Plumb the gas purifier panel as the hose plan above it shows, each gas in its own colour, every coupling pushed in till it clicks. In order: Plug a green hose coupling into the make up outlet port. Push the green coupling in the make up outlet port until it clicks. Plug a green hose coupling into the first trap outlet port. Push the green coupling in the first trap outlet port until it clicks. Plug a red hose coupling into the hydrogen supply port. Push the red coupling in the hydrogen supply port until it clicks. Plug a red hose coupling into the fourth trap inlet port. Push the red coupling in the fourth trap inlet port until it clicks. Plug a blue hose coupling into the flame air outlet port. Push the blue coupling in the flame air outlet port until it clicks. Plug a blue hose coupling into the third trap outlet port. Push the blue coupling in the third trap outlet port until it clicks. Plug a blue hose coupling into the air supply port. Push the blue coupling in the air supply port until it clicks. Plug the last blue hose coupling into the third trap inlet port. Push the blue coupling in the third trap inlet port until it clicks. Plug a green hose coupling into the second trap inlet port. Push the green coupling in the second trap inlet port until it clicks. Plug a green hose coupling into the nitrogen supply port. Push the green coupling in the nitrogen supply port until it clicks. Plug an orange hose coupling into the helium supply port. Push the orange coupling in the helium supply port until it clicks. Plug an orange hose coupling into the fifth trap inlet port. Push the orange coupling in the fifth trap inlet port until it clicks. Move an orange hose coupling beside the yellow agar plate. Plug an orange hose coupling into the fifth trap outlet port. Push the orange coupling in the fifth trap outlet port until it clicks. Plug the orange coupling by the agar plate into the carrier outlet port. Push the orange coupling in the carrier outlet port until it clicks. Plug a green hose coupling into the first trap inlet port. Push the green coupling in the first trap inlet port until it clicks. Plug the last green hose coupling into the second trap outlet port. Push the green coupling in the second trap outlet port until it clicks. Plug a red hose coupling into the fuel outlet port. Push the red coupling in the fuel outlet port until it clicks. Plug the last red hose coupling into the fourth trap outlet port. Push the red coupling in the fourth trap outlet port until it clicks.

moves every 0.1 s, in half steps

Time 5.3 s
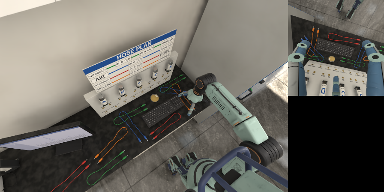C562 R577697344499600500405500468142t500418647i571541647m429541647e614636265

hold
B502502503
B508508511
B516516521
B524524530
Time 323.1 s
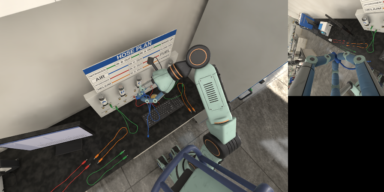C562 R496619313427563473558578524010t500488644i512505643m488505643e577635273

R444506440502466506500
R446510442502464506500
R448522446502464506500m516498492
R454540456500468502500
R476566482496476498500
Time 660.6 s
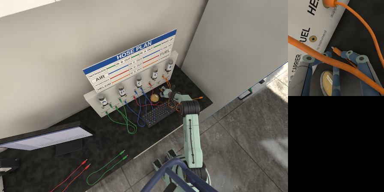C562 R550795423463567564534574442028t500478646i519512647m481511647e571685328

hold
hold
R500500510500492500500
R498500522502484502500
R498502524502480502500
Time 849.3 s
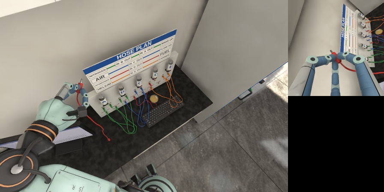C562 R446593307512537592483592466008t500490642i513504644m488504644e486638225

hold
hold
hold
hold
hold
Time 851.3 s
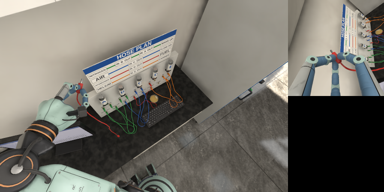C562 R446593307512537592483592466008t500491642i512505644m488505644e486638225

Rm514499493
hold
hold
hold
Rt500500501
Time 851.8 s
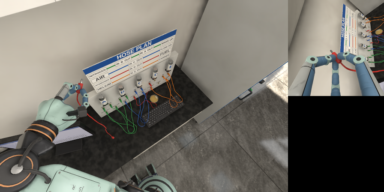C562 R446593307512537592483592466008t500491642i513505644m488505644e486638225

hold
hold
hold
Rm515498493
hold
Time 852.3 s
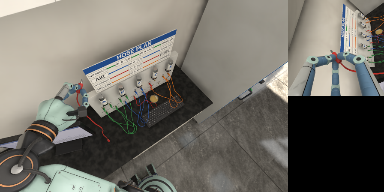C562 R446593307512537592483592466008t500491643i513505644m488505644e486638225

Ri485498493
hold
hold
hold
Ri485498492
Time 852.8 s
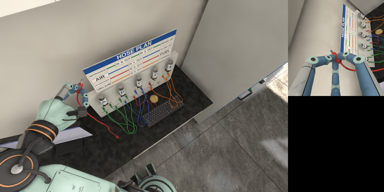C562 R446593307512537592483592466008t500491643i513505644m488505644e486638225

B500498500
B500495500
B500493500
B500490500
B500488500
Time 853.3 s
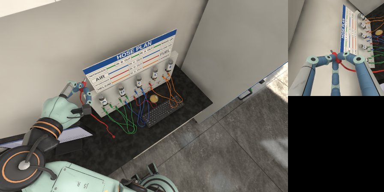C562 R448593308512537592483592466008t500491643i512505644m488505644e488638226

Rt500499500 B500486500
B500484500
B500481500
Rm515498492 B500479500
B500478501
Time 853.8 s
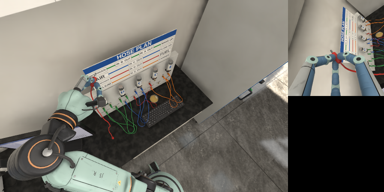C562 R457593314512537592483592466008t500490642i512505644m488505644e496638231

B500476501
B500474500
B500472500
B500470500
B500468500
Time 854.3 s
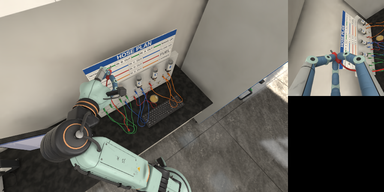C562 R468593321512537592483592466008t500490642i512505644m488505644e509638239

B500467500
B500466501
B500465501
B500464500
B499463500
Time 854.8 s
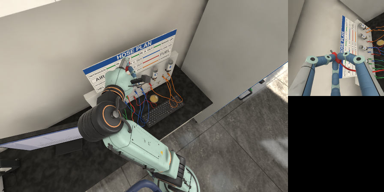C562 R486593332512537592483592466008t500490642i512505644m488505644e525638249

B499462500
B500461501
B500460501
B500461500
B500460500
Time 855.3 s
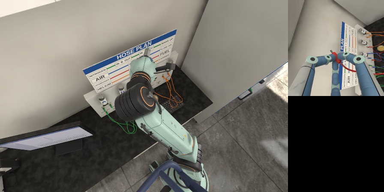C562 R504593344512537592483592466008t500490642i512505644m488505644e543638260

B500460500
B500460501
B500461501
B500461500
B500461500
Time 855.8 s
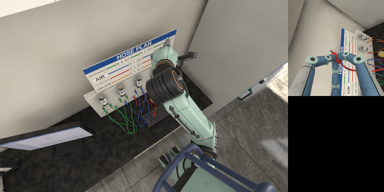C562 R522593355512537592483592466008t500490642i512505644m488505644e561638272

B500462500
B500463500
B500464500
B500465501
B500466501
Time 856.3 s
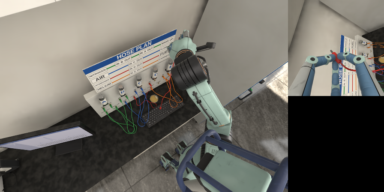C562 R539593366512537592483592466008t500490642i512505644m488505644e578638283

B500467500
B500469500
B500470500
B500472500
B500474500
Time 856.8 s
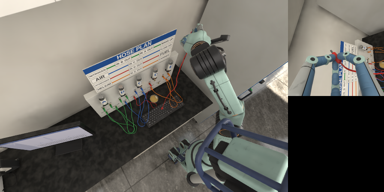C562 R552593374512537592483592466008t500490642i512505644m488505644e593638292

B500476501
B500478501
B500480500
B499482500
B499484500
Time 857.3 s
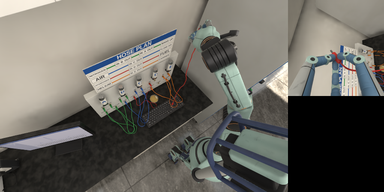C562 R563593380511537592483592465008t500490642i512505644m488505644e603638298

B500487500
B500489500
B500491500
B500493500
B500496500
